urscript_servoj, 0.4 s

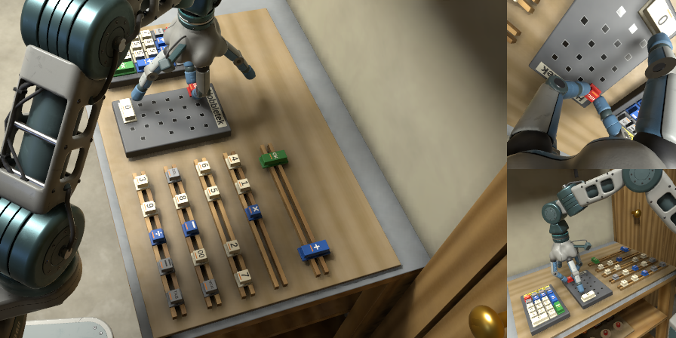R joints -13 -45 31 83 0 65 -45, 453 414 57, 0 0 -100, -23 97 0, 14, tips 0 -16 156, 108 0 150, 0 17 157, -109 0 150. Torso joints 529. Camera 406 -336 865, 14 56 -82, 99 -10 10
servoj([-0.2275, -0.7930, 0.5466, 1.4572, 0.0029, 1.1370, -0.7882])
rq_move(232)
set_thumb([0.000, -0.016, 0.156])
set_index([0.108, 0.000, 0.150])
set_middle([0.000, 0.017, 0.157])
set_ring([-0.109, 0.000, 0.150])
set_torso([0.529])

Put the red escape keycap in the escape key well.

servoj([-0.2277, -0.7929, 0.5447, 1.4568, 0.0030, 1.1388, -0.7883])
rq_move(220)
set_thumb([0.000, -0.021, 0.156])
set_middle([0.000, 0.022, 0.157])
set_ring([-0.108, 0.000, 0.151])
